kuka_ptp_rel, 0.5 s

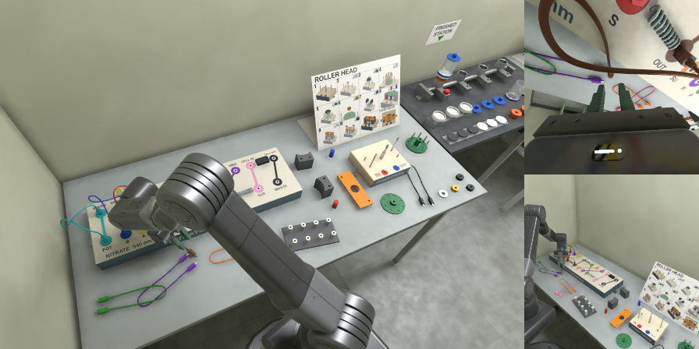R joints -27 56 74 -2 75 -3, 522 151 77, -36 -21 -91, 50 -87 1, 24. Torso joints 485. Base. Camera 58 265 1009, 45 -40 -80, -61 -79 5

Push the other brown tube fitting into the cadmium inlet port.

PTP_REL {A1 1.97, A2 -1.12, A3 3.05, A4 3.53, A5 -5.07, A6 -4.66}
